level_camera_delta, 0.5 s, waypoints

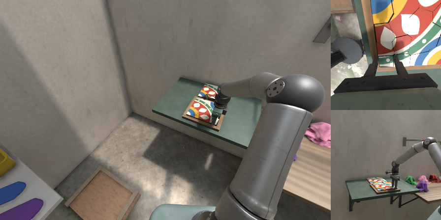R 299 624 552, 0 100 0, 46 0 89, 47. Camera 665, 0 70 72, 100 0 0

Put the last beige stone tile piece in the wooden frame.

R494440538501500500548
